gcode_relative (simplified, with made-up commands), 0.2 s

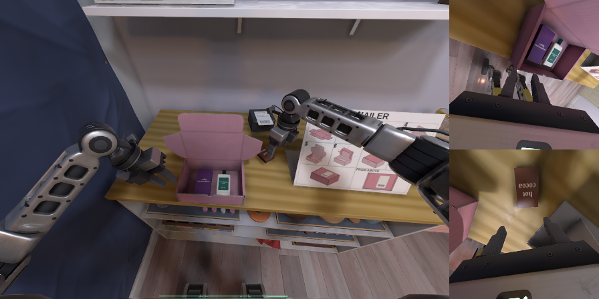R 518 -207 903, 0 1 -100, 66 -75 0, 77. L 354 175 941, 7 -40 -91, 16 -90 40, 30. Base. Head 0 48. Camera 119 0 1345, 67 0 -74, 0 -100 0

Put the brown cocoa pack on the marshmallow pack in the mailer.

T1 G91 G1 X31.3 Y9.1 Z-9.8 A1.5 B-1.9 C-4.9 S77.4
